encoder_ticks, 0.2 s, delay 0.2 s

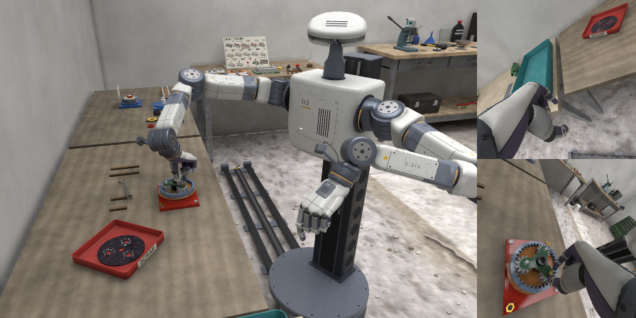R joints 101 35 -116 80 -66 107 16, 511 -277 88, 0 1 -100, -92 -40 0, 7, tips 15 31 125, 15 63 126, 6 43 74, -10 40 66, -21 39 60. L joints 63 71 -54 126 65 -75 42, 495 276 162, 0 0 -100, -99 17 0, 32, tips 15 -14 124, 15 -79 126, 6 -43 74, -9 -40 66, -21 -39 60. Torso joints 612. Base. Camera 1109 682 705, -61 -67 -44, -74 67 -1
3196,2449,723,2956,1293,3270,2236,7,15,31,125,15,63,126,6,43,74,-10,40,66,-21,39,60,2767,2860,1429,3480,2783,1193,2530,32,15,-14,124,15,-79,126,6,-43,74,-9,-40,66,-21,-39,60,612,0,0,2048

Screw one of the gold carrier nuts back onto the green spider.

3278,2462,649,3191,1014,3197,1829,7,15,31,125,15,63,126,6,43,73,-10,40,66,-21,39,60,2766,2860,1429,3481,2782,1195,2531,32,15,-14,125,15,-79,126,6,-43,74,-10,-40,66,-21,-39,60,612,0,0,2048
